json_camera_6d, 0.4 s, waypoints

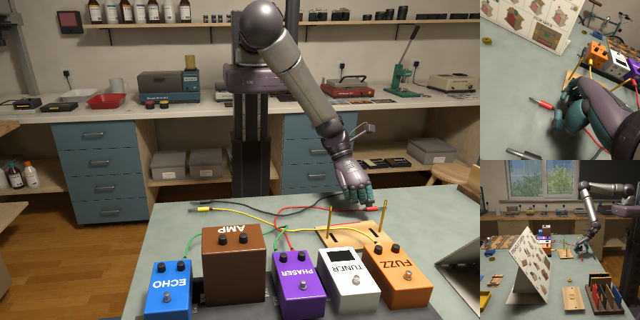R 348 119 866, 32 85 42, 10 41 -91, 12, tips 17 28 107, 17 66 108, 6 43 74, -10 40 66, -21 39 59. Base. Camera 499, -1 -91 -41
{"arm": {"position": [0.348, 0.119, 0.866], "rotation": [0.944, -0.328, -0.046, 0.097, 0.407, -0.908], "gripper": 0.012, "thumb": [0.017, 0.028, 0.107], "index": [0.017, 0.066, 0.108], "middle": [0.006, 0.043, 0.074], "ring": [-0.010, 0.040, 0.066], "little": [-0.021, 0.039, 0.059]}, "base": [0.000, 0.000, 0.000]}

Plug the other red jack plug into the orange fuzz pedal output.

{"arm": {"position": [0.368, 0.144, 0.879], "rotation": [0.944, -0.325, -0.054, 0.088, 0.405, -0.910], "gripper": 0.012, "thumb": [0.017, 0.028, 0.107], "index": [0.017, 0.066, 0.108], "middle": [0.006, 0.044, 0.074], "ring": [-0.010, 0.040, 0.066], "little": [-0.021, 0.039, 0.059]}, "base": [0.000, 0.000, 0.000]}
